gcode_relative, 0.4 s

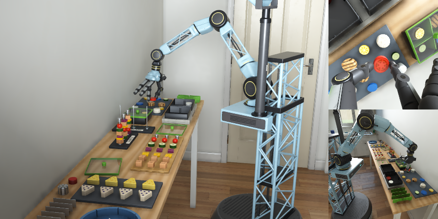R 746 184 990, 3 17 -98, 15 97 17, 40, tips 0 -38 174, 30 126 155, 0 25 191, -30 126 155. Base. Camera -1099 2315 1688, 61 -75 -27, -77 -63 0

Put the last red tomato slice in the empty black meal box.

G91 G1 X-105.1 Y17.9 Z1.5 A-0.4 B-0.4 C25.8 S24.9
